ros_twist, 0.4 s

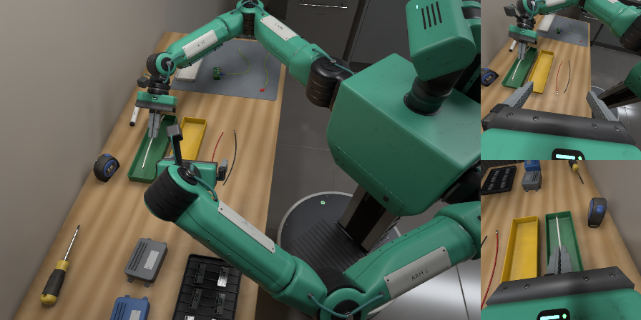R 527 -498 65, 54 50 -68, 71 -70 5, 3. L 521 -215 227, -52 -58 -63, -75 67 0, 110. Camera 704 202 830, -35 -49 -80, -81 58 0

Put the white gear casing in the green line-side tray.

right_twist: {linear: {x: -0.001, y: 0.002, z: -0.013}, angular: {x: 0.00, y: 0.00, z: 0.00}}
right_gripper: {position: 0.000}
left_twist: {linear: {x: 0.000, y: 0.000, z: 0.000}, angular: {x: 0.00, y: 0.00, z: 0.00}}
left_gripper: {position: 0.110}
